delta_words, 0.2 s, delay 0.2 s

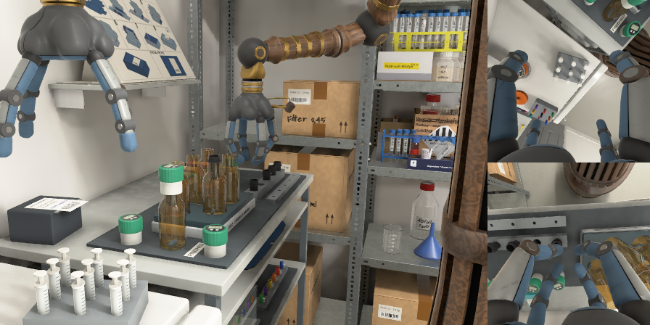R 23 258 1240, 0 100 0, -92 0 -39, 40, tips 0 -30 179, 29 0 179, -1 30 179, -30 0 179. L -253 107 668, 0 100 0, 50 0 87, 195, tips 0 110 179, 110 0 179, 0 -110 179, -110 0 179. Base. Camera 398, 0 22 98, 100 -1 0

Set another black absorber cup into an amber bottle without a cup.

R right 10 down 33 away 33 ccw 1 open 1t500500500i500500500m500500500r500500500 L right 0 tipaway 0 B500500500
